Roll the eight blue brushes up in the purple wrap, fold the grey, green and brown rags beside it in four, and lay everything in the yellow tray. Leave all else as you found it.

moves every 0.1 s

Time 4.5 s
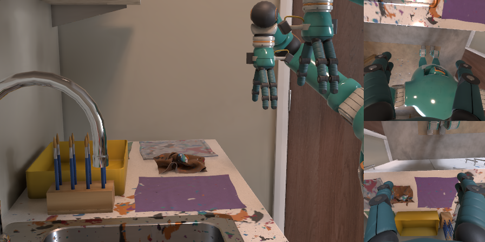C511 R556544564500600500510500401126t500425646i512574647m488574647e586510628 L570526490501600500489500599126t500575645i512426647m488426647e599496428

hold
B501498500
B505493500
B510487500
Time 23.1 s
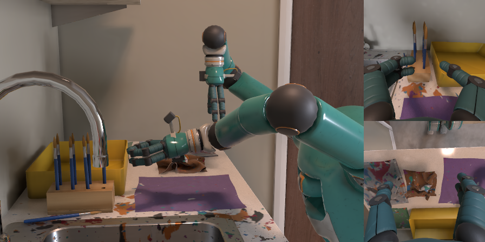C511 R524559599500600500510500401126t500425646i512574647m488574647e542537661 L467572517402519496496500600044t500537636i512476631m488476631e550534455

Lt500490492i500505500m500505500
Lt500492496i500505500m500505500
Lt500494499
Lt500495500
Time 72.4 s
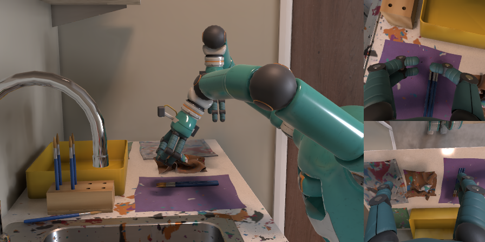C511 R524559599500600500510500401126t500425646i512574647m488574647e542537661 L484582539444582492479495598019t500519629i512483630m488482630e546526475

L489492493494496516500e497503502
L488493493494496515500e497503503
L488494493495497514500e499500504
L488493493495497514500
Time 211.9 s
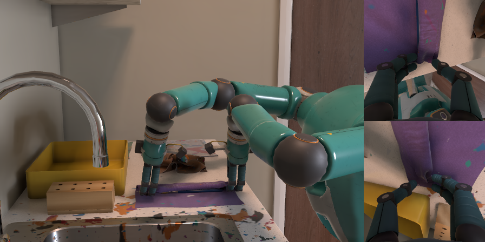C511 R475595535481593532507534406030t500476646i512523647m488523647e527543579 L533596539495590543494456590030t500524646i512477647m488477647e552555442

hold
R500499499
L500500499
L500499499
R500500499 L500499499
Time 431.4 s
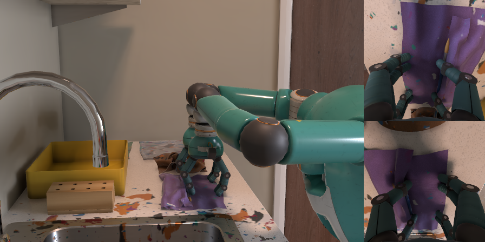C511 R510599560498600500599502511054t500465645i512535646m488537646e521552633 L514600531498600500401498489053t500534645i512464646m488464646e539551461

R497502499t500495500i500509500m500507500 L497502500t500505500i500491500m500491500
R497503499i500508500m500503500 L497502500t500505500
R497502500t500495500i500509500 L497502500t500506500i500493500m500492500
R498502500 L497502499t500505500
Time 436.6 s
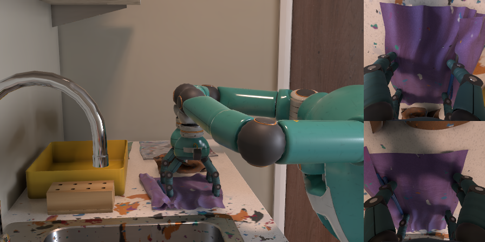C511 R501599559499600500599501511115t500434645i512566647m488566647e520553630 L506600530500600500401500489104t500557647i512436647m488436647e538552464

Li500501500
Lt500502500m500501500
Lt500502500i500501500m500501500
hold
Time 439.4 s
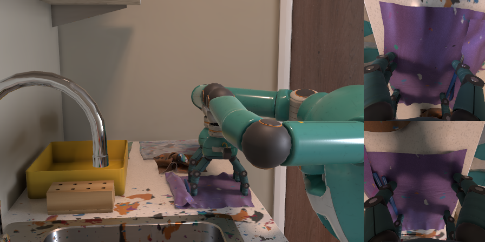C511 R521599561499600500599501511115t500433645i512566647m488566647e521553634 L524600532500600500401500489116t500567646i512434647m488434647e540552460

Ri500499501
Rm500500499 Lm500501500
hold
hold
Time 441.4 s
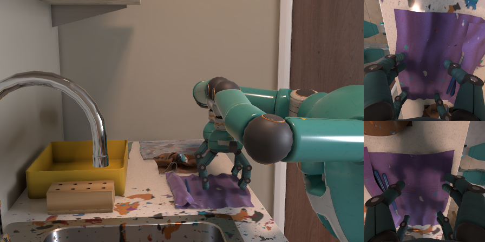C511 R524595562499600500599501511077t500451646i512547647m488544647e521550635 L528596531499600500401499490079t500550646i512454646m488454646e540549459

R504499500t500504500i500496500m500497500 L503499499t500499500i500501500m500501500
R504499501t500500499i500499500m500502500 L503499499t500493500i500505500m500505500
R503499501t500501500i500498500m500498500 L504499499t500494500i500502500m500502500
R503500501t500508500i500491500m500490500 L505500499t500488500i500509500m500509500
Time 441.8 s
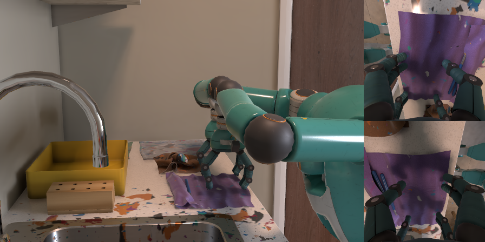C511 R526594562499600500599501511073t500453645i512544647m488543647e521550635 L529595531499600500401499490071t500545646i512457646m488457646e541549458

R504500501t500512500i500488500m500488500 L505500499t500490500i500512500m500512500
R505500501t500512500i500488500m500488500 L505500499t500489500i500512500m500512500
R505501500t500512500i500489500m500495500 L506501499t500488500i500511500m500511500
R505501500t500505500i500495500m500495500 L506501499t500496499i500502500m500502500
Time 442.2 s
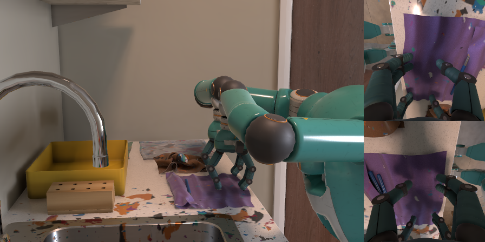C511 R528594562499600500599501511045t500468646i512530647m488531647e521550635 L532595530499600500401499490043t500531646i512471647m488471646e541549458

R505501501t500505500i500495500m500495500 L506501499t500499500i500501500m500501500
R505501501t500503499i500498499m500497499 L507501499t500498500i500501500m500501500
R505501501t500501500i500499500m500499500 L507502499t500492498i500506499m500505499
R505501501t500503500i500498500m500498500 L506502499t500497500i500503500m500503500
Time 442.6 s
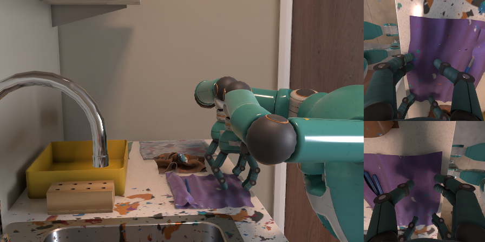C511 R530595563499600500599501511039t500471645i512528646m488527646e521550635 L534596530499600500401499490037t500527645i512473646m488473646e542549457

R504501501t500500501i500500501m500499500 L506502499t500496499i500504499m500503499
R504501501t500503500i500498500m500497500 L506501499t500501501i500500501m500500501
R504501501t500501500i500499500m500499500 L505501499
R503501501m500501500 L504502499
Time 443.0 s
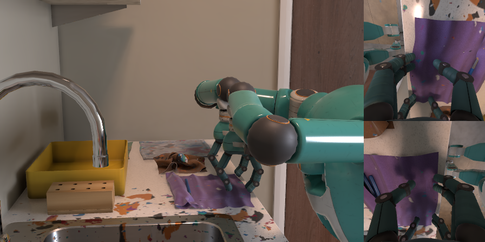C511 R532595563499600500599501511036t500473646i512526647m488525647e522550635 L537596530499600500401499490037t500527645i512474647m488473647e542549456

R502502501m500501500 L503502499
R502504500 L502504500
R501506500 L501506500
R500507500 L500507500
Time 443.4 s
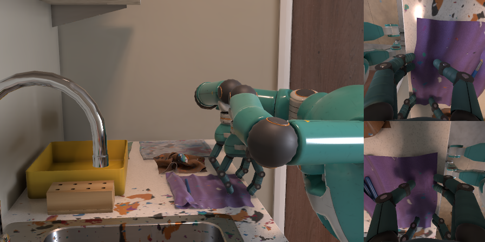C511 R533597563499600500599501511036t500473646i512526647m488526647e521551635 L538599529500600500401500490037t500527646i512474647m488473647e542550456

R500506500 L500506500
R500504500 L500504500
L500502500
hold
Li500500499
hold
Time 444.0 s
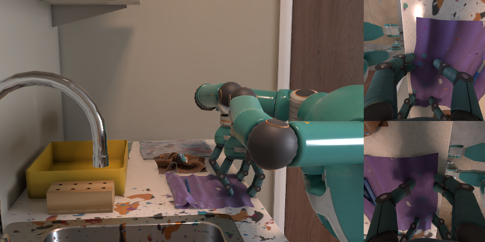C511 R533599563499600500599501511036t500473646i512526647m488526647e521552636 L538600529500600500401500490037t500527646i512474646m488474647e542551456

R500501500
R500502500 L500502500
R500503500
R500503500i500501500 L500503500
Rt500499500
hold
L499502500
Lm500499501
Ri500501501m500501501
hold
Rt500501500i500500501m500499501 Lt500499500i500501501m500500501
R500503500500500499500t500504499i500498500m500498500 L500502500t500496499i500502500m500502500
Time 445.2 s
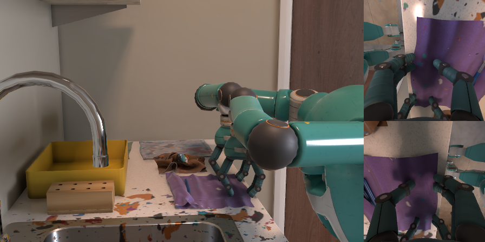C511 R533599563499600500599501511035t500473645i512525646m488525647e521553636 L538600530500600500401500490036t500527645i512474647m488474646e542551456

R501503500500500498500t500509498i500494499m500494499 L501503500500500498500t500491498i500506499m500506499
R501503500500500498500t500513496i500490497m500490497 L501503500t500487496i500510498m500510498
R501502500t500512497i500491498m500490498 L501502500t500488497i500509498m500510498
R502502500t500509498i500493498m500492498 L502501500t500491497i500508498m500508498
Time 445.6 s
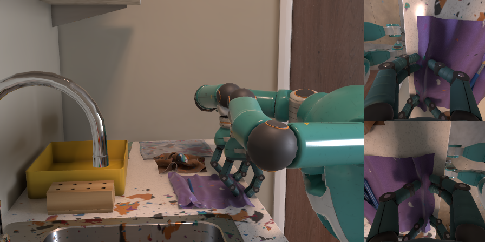C511 R533599563502600500599498511013t500486642i512516644m488516644e521553636 L538600530502600500401502490013t500514642i512483645m488484644e542552456

R503501500i500495499m500495499 L502501500t500494499i500506499m500506499
R502501500t500503500i500496500m500496500 L502502501m500504500
R502502500 L502502501t500499501
R502502501t500502500i500497500m500498500 L502502500t500499501i500502501m500502501
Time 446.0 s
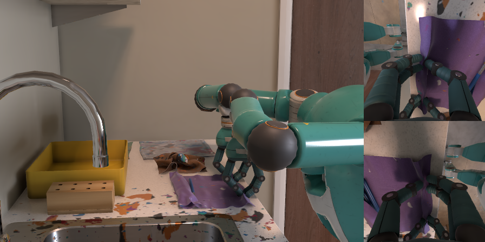C511 R534600563501600500599499511004t500490642i512511643m488511644e521553636 L539601530501600500401501490003t500510642i512489644m488490643e542552456

R502503501t500502500m500498500 L502502500i500501501
R502503500t500504499i500497500m500497500 L502502500t500497500i500502501m500501501
R503503500 L502503500m500501501
R503503501t500505499i500497500m500497500 L502503500t500495499i500503500m500502500
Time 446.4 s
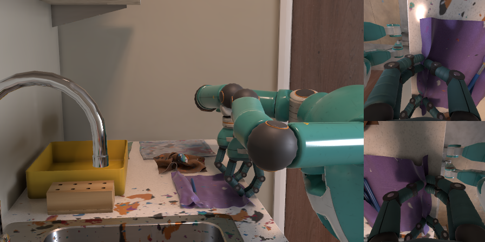C511 R535600563501600499599499511000t500491642i512508643m488508643e521553636 L540601530501600500401501490000t500507642i512492644m488493643e542552456

R502502501t500505499i500497500m500497500 L502502500m500502500
R502502501t500505499m500497500 L503502500t500495499i500503500m500503500
R502503501i500497500 L503503500t500495498i500503499m500504500
R503503501t500505499m500497500 L503503500t500494498i500504499
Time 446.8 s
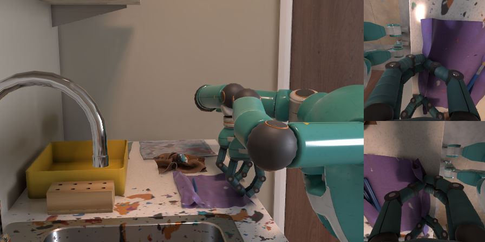C511 R536600563501600499599499511000t500493642i512506643m488506644e521553636 L541601530501600500401501490000t500507643i512493644m488494644e542552456

R503503501501500499500t500506498m500497499 L503503500m500504499
R503503501i500497499m500496499 L503502500t500493498
R503503501t500506498i500496499 L503503500t500493497i500504499m500504499
R503503501 L503503500t500493497
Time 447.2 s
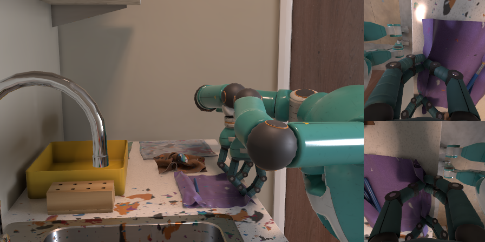C511 R537600563501600500599499511000t500493643i512506644m488506644e521553635 L542600530501600500401501490000t500507643i512494644m488494644e542551456

R502502501 Lm500505499
Rt500507497m500496499 L501502499t500492497
R501503501 Li500505499
Li500505498m500505498
L501503500
Lt500491496i500505498m500506498
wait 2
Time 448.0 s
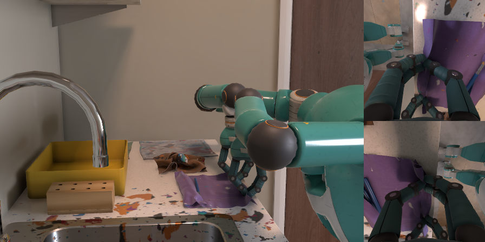C511 R537600563502600500599498511000t500493643i512506644m488505644e521553635 L542600530501600500401501490000t500506643i512494645m488494645e542551456

R501499501 L500500499500500499500
R500496501 L499497499500500498500
R499493500i500495498m500496498 L498494500i500506498
R499490500501501499500 L498492500500500499500
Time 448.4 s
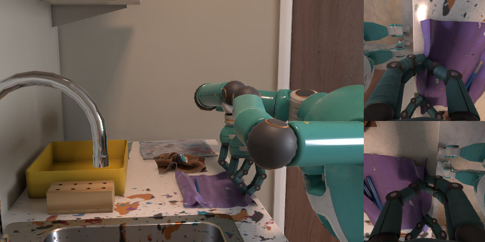C511 R537597563502600500599498511000t500495642i512507644m488504644e521552635 L542598530503600500401503490000t500505643i512494645m488494645e542551456

R498489500 L498490499500500499500
R497488500500500498500m500496499 L496488499500500498500
R496488500 L495488499500500498500m500507497
R494487500500500498500 L495487500500500498500
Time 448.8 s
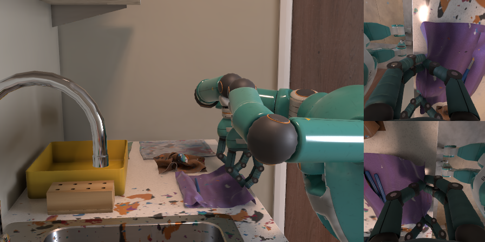C511 R536592563505600500599495510000t500495642i512507644m488504644e521550635 L540593530505600501401506490000t500505643i512494645m488494645e542549456

R493487500501500498500t500506497i500494498 L494487499500500498500
R492487499501500497500 L492487499500500497500
R491487499501500496500e502486501 L491486499500500496500
R490486499501500497500t500507498e503481501 L491486499500500496500e502487500
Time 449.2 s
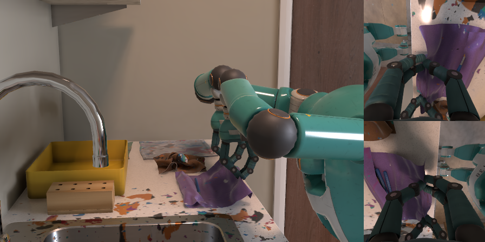C511 R532586563510600502599490510000t500495642i512507645m488504644e522546634 L537587529511599501401511490000t500505643i512494645m488494645e542546457

R489486499500500497500e502486499 L490486499500500497500e503483501
R488487499500500496500t500507497e501493498 L488487498500500497500e501488502
R488488499500500497500i500492497m500495498e501493497 L488488498500500497500e501490501
R490491499501500497500t500507497e501492497 L490491499500500497500e501491501
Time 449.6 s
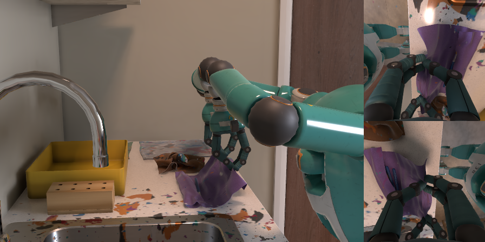C511 R527580562515599502598485510000t500495643i512507645m488504644e522541633 L532582529515599501402515490000t500505643i512494645m488494645e543540458

R495495500 L495494499e501495500
L499499500500500499500e500498501
Rt500508496 L500500500
hold
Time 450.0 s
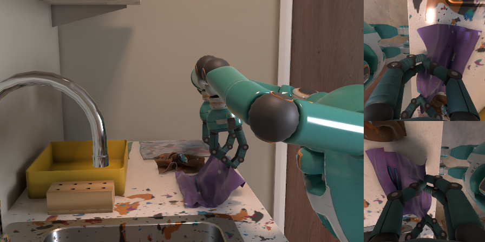C511 R527579562516599502598484510000t500495643i512507646m488504644e523540633 L531581529517599501402517490000t500505643i512494645m488494645e543538459

hold
hold
hold
hold
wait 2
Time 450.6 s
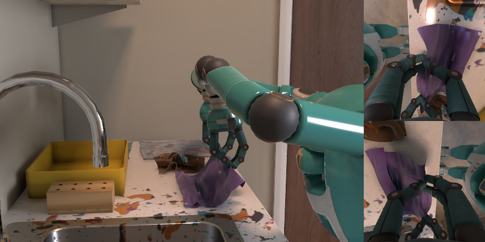C511 R527579562516599502598484510000t500495643i512507646m488504644e523540633 L531581529517599501402517490000t500505643i512494645m488494645e543538458

R495495499500500499500 L495496499
R489491498e501492498 L490491499500499499500e500491501
R486489498500500498500e503484498 L487488499e502486503
R485488498e503486496 L486487499501500499500e502489505
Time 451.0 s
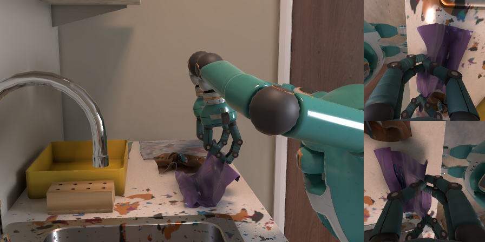C511 R522575562518598502598482510000t500496643i512507646m488503644e523536632 L527576528518598502402518489000t500505643i512494645m488494645e543535459

R485489498500500498500e502489495 L485489499501500498500e500493506
R485493498500500498500e502489494 L485493498500500497500e499494506
R484493498500500498500e501492493 L485493499500500498500e500490507
R484493498500500498500e500495492 L484493499500500499500e500490507
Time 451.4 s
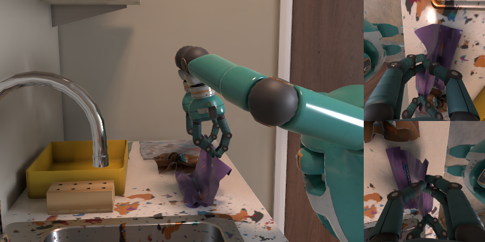C511 R515572561522598502597478510000t500496643i512507646m488502644e524532629 L520573528521598503403521489000t500505643i512494645m488494645e543531462

R484496498500500498500e500495492 L484496499500500498500e499491509
R483497498500500498500e501492491 L483497499500500498500e499491509
R483498498e500495490 L483498498500500498500e498496508
R483499498500500499500e499499489 L483498498500500498500e496499509
